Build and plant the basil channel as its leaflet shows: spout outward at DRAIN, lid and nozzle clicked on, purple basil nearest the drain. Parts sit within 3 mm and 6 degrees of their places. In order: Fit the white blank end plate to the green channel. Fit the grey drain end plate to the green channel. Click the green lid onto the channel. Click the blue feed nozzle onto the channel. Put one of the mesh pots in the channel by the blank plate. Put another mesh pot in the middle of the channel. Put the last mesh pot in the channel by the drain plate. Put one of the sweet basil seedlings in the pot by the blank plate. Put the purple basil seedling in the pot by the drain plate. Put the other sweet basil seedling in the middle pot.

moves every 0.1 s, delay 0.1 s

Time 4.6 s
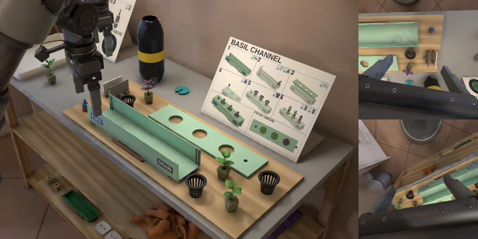C534 R443629461500600500450500586110e451533401 L433646574500600500450500586110e372563578

hold
B500500503
B500500512
B500500526
L498500501 B500500539
B500500551
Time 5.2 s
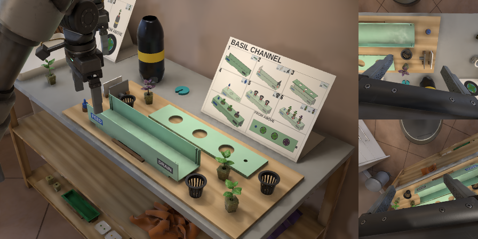C534 R442629467500600500444500583110e453533408 L424646579500600500444500583110e363563579

R498500502 L498500502 B500500561
B500500568
L499500500 B500500574
R500499500 B500500578
L499500500 B500500581
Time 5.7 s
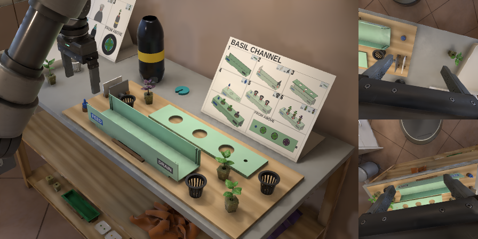C534 R432629490500600500426500567110e458533435 L388646593500600500425500567110e329563578

B500500580
R499500500 B500500577
B500500572
B500500566
L501499499 B500500556
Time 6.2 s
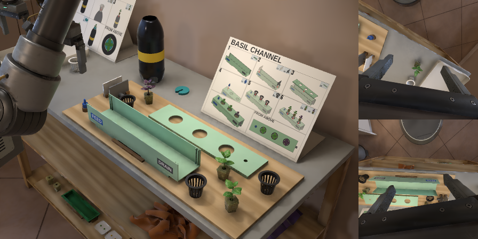C534 R418629509500600500411500547110e457533460 L349647599500600500411500546110e299563571

R501500499 B500500546
B500500534
L502500499 B500500521
R502500499 B501500507
L503499500 B510500491
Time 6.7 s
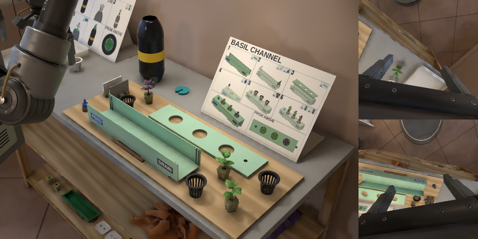C534 R408629517500600500406500535110e453533476 L329647597500600500406500534110e280563562

R502500499 B524499475
R503501502 L504501503 B540499459
L505504505 B551498448
B557497442
L503501501 B557497441
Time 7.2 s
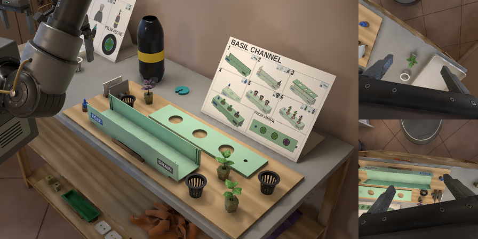C534 R424629525500600500411500546110e461533478 L355647615500600500411500546110e298563581

R501499497 B550498449
B538498461
B523499476
L495498498
R495498498
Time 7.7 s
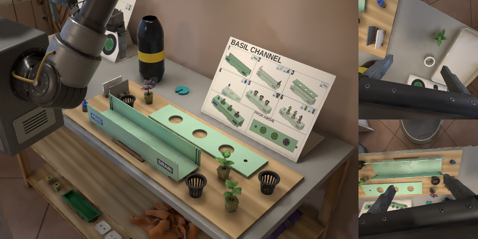C534 R445629532500600500419500558110e476533480 L389647630499600500418500558110e332563608

hold
hold
hold
hold
hold
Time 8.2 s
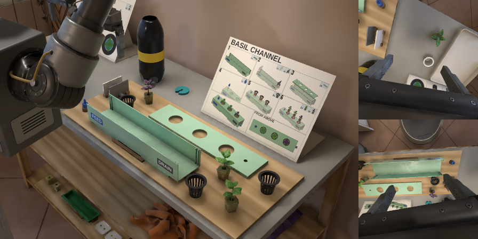C534 R444629532500600500418500558110e475533480 L388646630500600500418500558110e331563608

hold
R504502501500510500495 L502496497500508500496
R511505503500520500487 L508496496500517500488
R520509505500533500500 L516503493500530500500
R525511506500541500484e512509503 L520513490500540500483
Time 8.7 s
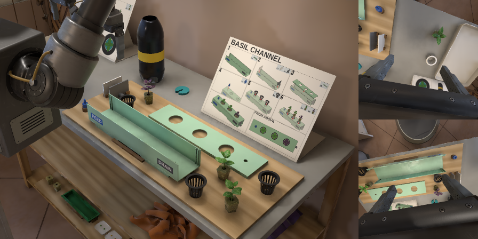C534 R446630532500600500430500571098e477534480 L390645629500600500428500569099e332562607

R526512507500546500500e513510503 L522518488500546500500
R526511508500548500491e513511503 L522519488500548500491e521508500
R525512508500549500500e514512503 L522519488500549500500
R526512508500549500491e514512504 L523520487500550500491
R527512507500548499500e514513504 L523519488500549500500e521512501
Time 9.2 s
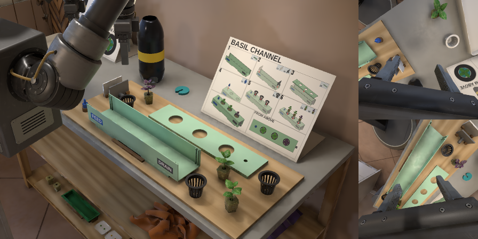C534 R459636536499600499504501600073e483539482 L401655623500600500501500600074e342565607

R527512508501548499491 L523519487500549500491
R527512508500549500500e522522504 L522520487500550499500
R527512508500549500492e521522504 L522519488500550499491e522512498
R527512507500549500500 L523519488500550499500e522512497
R526512507500548499491 L523519487500549500492e525510494
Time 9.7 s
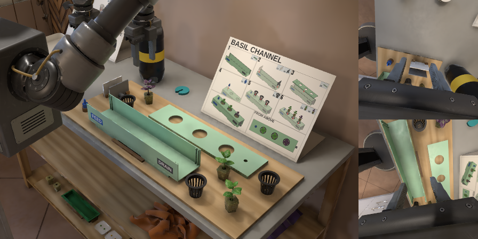C534 R474643540499600500582501557054e494550485 L413665616500600500581500559053e356571606

R526512508500549499500 L522519487501549500500e525512494
R526512508500549499491 L522519487500549500491e524515495
R526512508501549500500 L523520488500549499500e523514494
R527512508501549500492 L523520488500549499492e523514493
R526512507500546500500 L522518488500547500500e521515493
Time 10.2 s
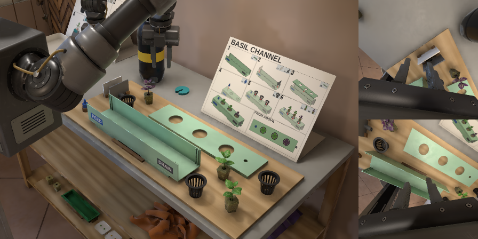C534 R486648544500600500599500485029e498556486 L423674611500600500599500486030e366576603

R524511506500544500496 L521517488500545500496e520516493
R519508505500535499500 L516514491500537500500e517512493
R513506504500525499500 L511510494500526499500e512506494
R506502503500513499500 L506505497500514499500
R502501501500505500500
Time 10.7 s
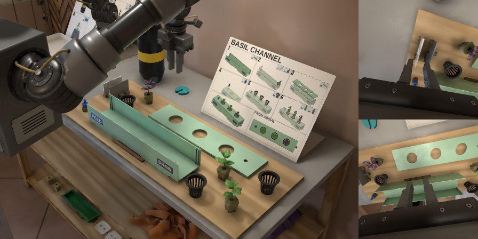C534 R496653547500600500572500431024e502563488 L432681606500600500572500430024e375583600

hold
hold
hold
L500509500
L500518500e503517504
R499499500 L499529500500500501500e504528506
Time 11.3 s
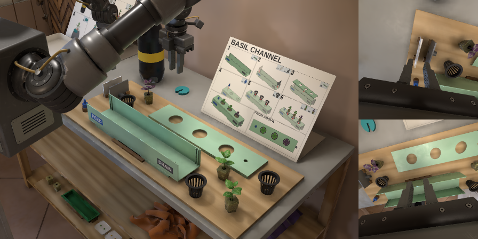C534 R496653547500600500571500429024e502563488 L432682607501600500571500429024e376583600

L500532500
L500532500
L500527500
R500500499 L500521500
L499515499
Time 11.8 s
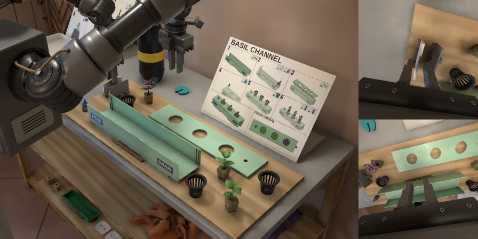C534 R496653547500600500571500429024e502563488 L432697607499600500571500429024e378596601

L500508499
hold
hold
L499499500501500500476
hold
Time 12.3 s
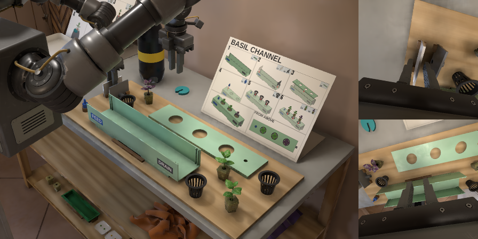C534 R496653547500600500571500429024e502563488 L432701606500600500571500429024e379599601

hold
L500500500
hold
hold
L500488500
L500474499
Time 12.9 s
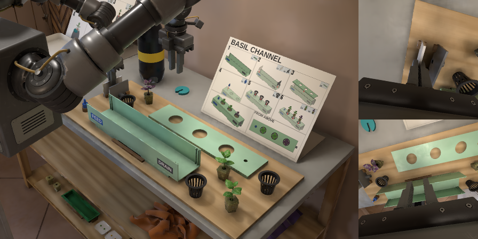C534 R496653547500600500571500429024e502563488 L432701606500600501571501429003e379598601

L499458493
L497452484
L496455469499501500500
L494466456
L493481446e501481492
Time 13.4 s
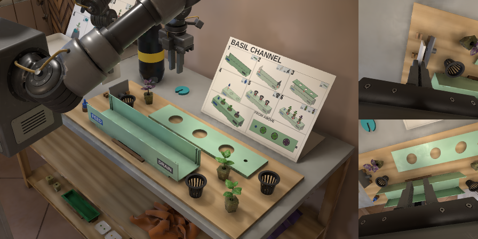C534 R496653547500600500571500429024e502563488 L431681598500600500570500429003e375583600

L493492442e507489490
L493499441e511496490
L493500444e513499489
L494501455499500500500e512499490
L496501467
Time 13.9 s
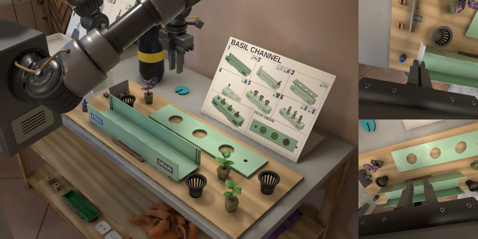C534 R496653547500600500571500429024e502563488 L428677573500600500570500429003e378580596

L498501483
L499501493
hold
hold
hold
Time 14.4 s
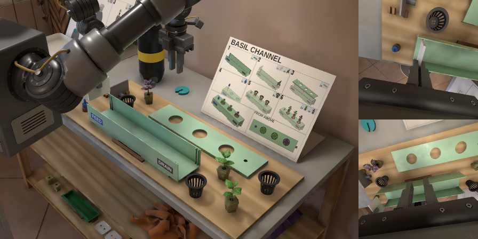C534 R496653547500600500571500429024e502563488 L427678564500600499570500429003e381580594

L499506500500499500500
L499513501
L499518501
L500519500
L500522500
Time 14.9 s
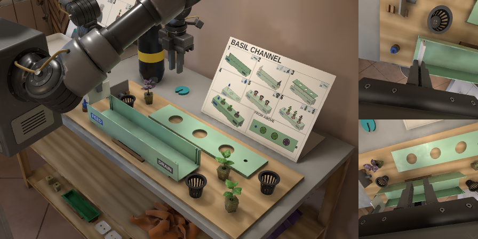C534 R496653547500600500571500429024e502563488 L427683564500600499571499429003e382583595

L499524500
L499525500
L499523500
L499519500
L500513501501500500519
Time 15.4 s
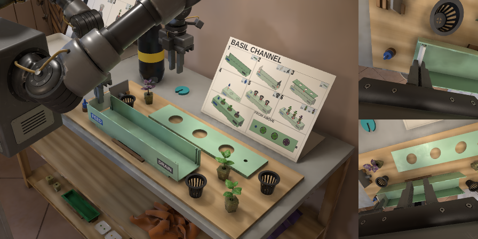C534 R496653547500600500571500429024e502563488 L427695564500600499571499429003e385592595

hold
L499502500
hold
hold
hold
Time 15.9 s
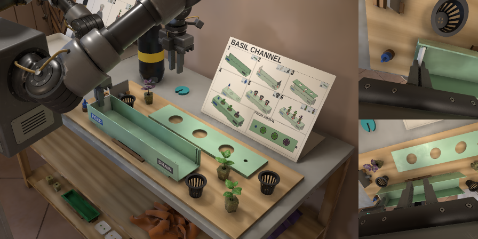C534 R496653547500600500571500429024e502563488 L427697564500600500571500429005e386595595

hold
hold
hold
hold
R491504508 L500489500
R481510517 L498477501500500500503
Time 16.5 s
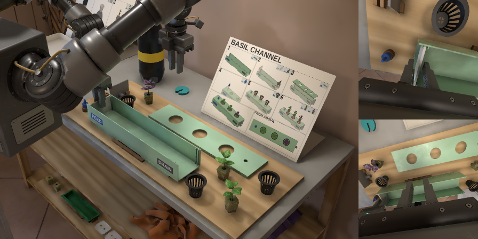C534 R496653547500600500571500429024e502563488 L427697564500600500571500429022e386595595

R470516527 L489468506e485471505
R463519534 L477467512
R458521539 L464473518
R457523539 L455480522499500500504
R458523539 L451485524
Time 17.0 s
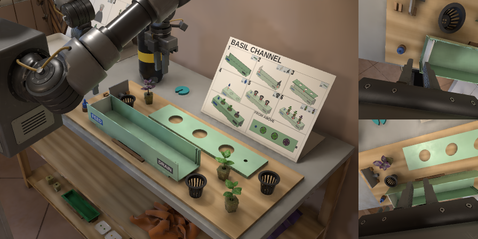C534 R481660560500600500571500429024e495568504 L419684568500600500571500429025e376583599

R459523538 L451485525500500501503
R459522538e465518540 L451485524500500501500e450485518
R459522537e462518539 L452485523500500501503e447485515
R458523538 L451485523e443487514
R458523538 L451486523e442490511
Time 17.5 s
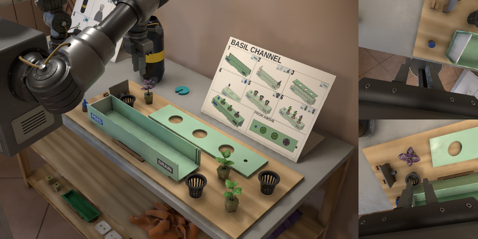C534 R459673581500600499571500429024e475580528 L392675581500600500571500429035e345575611

R459523538 L452486524e440491508
R461520536 L457486522500500500503
R469516529 L465489517
R478512520 L475492511
R490507510 L487496505
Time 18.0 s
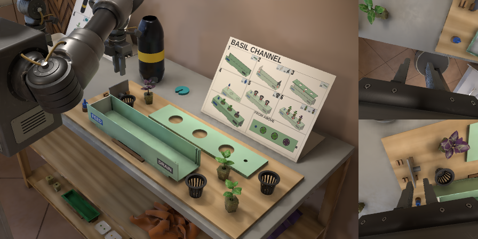C534 R441682597500600499571500429024e456590540 L372670590501600500571499429038e322573613

R498502504 L497498502500500501500
hold
hold
hold
R501512500
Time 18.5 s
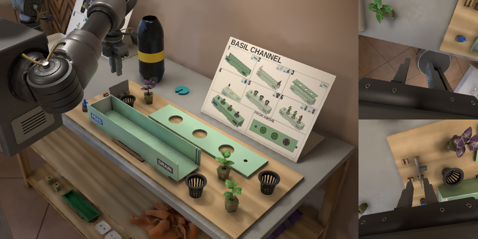C534 R438684600500600500571500429024e452593541 L369668592500600499571500429038e318573613

R503524499e503522503
R504533498
R503534499
R501528500
R499519500e499521501
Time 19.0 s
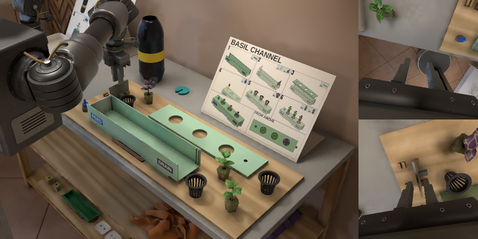C534 R440695599500600500571500429024e453602543 L369669592500600499571500429038e318573613

R499510500
hold
R501500500
R501499500500500500476
R500499500
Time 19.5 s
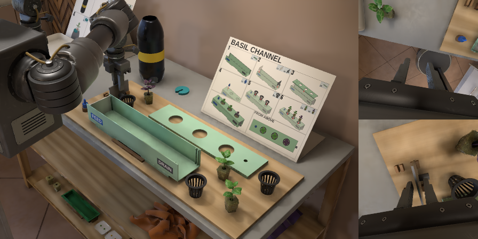C534 R439701599500600500571500429024e453607543 L369668592500600499571500429038e318573613

hold
hold
hold
hold
R500489499
R500475499
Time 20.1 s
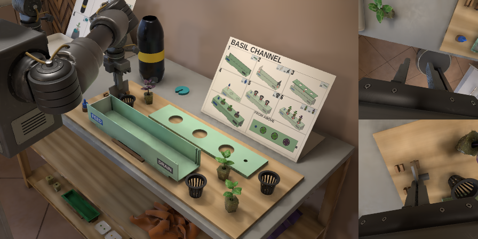C534 R439701599500600500571500429003e452607543 L369669592500600499571500429038e318573613

R502459497
R504452492
R510452482
R516457471
R523472459
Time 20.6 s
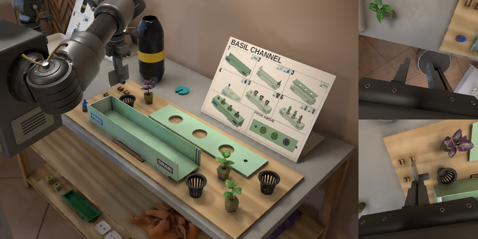C534 R442680595500600501571500429003e459593540 L369669592500600499571500429038e318573613

R528484452
R530496448
R529500449e548492465
R528502448e544494464
R528502449e541495462
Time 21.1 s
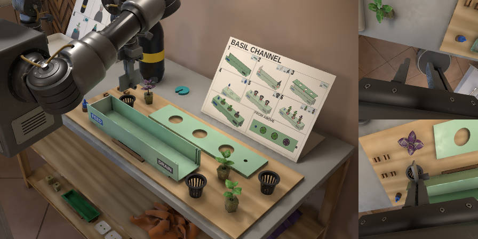C534 R455674572500600501571500429003e484585524 L369668592500600499571500429038e318573613

R529503447499501500500
R529502448
R529502449
R529502449
R528502449
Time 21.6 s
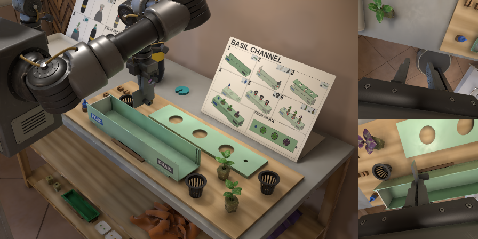C534 R470675546500600500570500429003e503583504 L369669592500600499571500429038e318573613

R528502448e526500449
R529502448e523500446
R529501449e520502444
R528501450e518505442
R528501450e514507441
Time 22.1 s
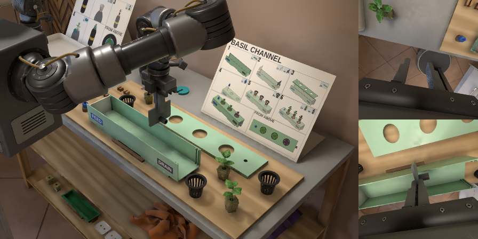C534 R484676521500600500570500429003e516584478 L369669592500600499571500429038e318573613

R528502450e512509437
R528502449e507512436
R528501450e503513436
R526502453
R520501463
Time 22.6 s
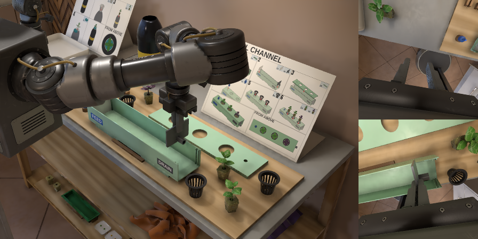C534 R498677496500600500570501429003e521590446 L369668592500600499571500429038e318573613

R514501474
R508500487
R503500495
hold
hold
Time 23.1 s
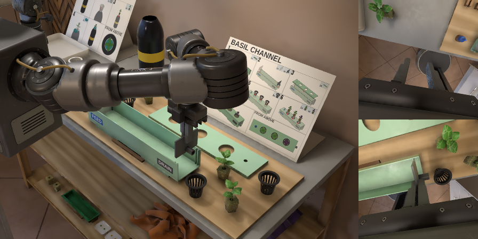C534 R504678487500600500570500429003e520595431 L369668592500600499571500429038e318573613

hold
R500506500
R501513499
R501518499500499500500
R501519499
R500522500
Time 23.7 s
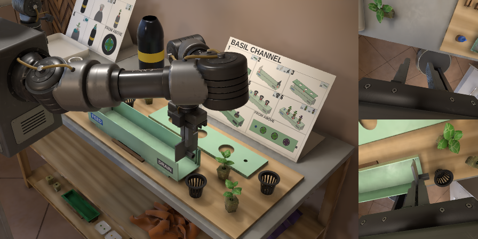C534 R504682487500600500571500429003e520597432 L369668592500600499571500429038e318573613

R500524500
R499525500
R500523500e502507504
R500518500
R500512500500500500519
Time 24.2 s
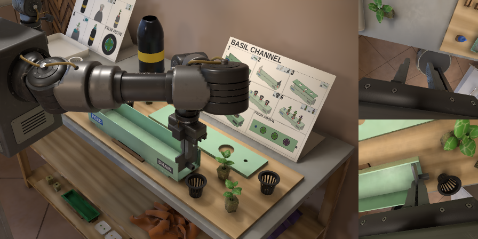C534 R504694487500600500571500429003e521601434 L369668592500600499571500429038e318573613

R499506500
hold
hold
hold
hold
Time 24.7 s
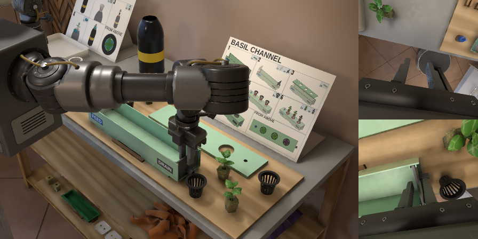C534 R504697487500600500571500429022e522602435 L369668592500600499571500429038e318573613

R500489500
R501478502500500500511
R507473512
R515477524500501500528
R523487537e503486530
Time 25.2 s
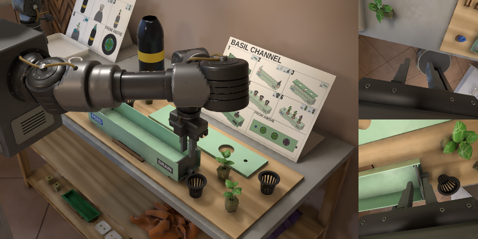C534 R506689489500600500571500429030e521600434 L369668592500600500571500429038e318573613

R528497545500500500529e503489540
R530503549500500500500e502493547
R529505549500500500517e501497545
R528504547e499500544
R526504543501500499508e497501542
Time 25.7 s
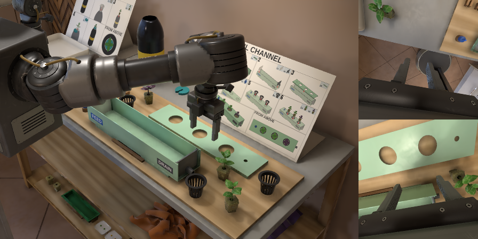C534 R519688512499600500570500429081e522595454 L369669592500600500571500429038e318573613

R521503535
R516503525
R509501513
hold
hold
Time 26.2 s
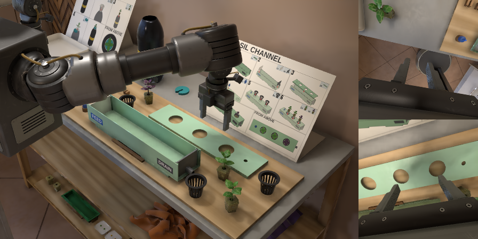C534 R527689525500600500570500429088e521596469 L369669592500600499571500429038e318573613

hold
hold
R499509500
R499520499
R499531498499501500500
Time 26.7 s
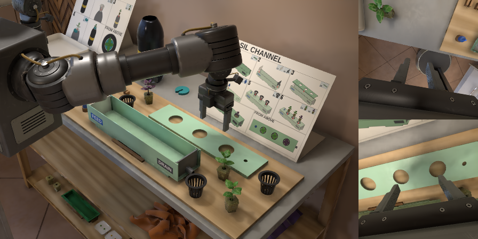C534 R527691525500600501570500429088e521596469 L369668592500600499571500429038e318573613

R500536498
R500535499
R499530499
R499522499
R499515500
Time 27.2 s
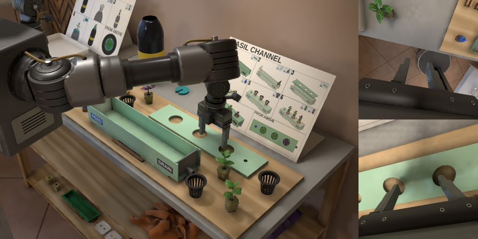C534 R527708524500600499570500428088e521607473 L369668592500600499571500429038e318573613

R500507500
R500503500
hold
R500500500500500500465
hold
hold
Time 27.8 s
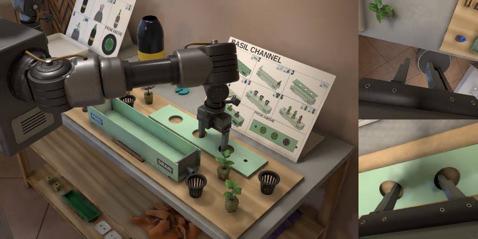C534 R527710524500600500570500428088e521608473 L369668592500600499571500429038e318573613

hold
hold
hold
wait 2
R500487500
R500474500e500482496
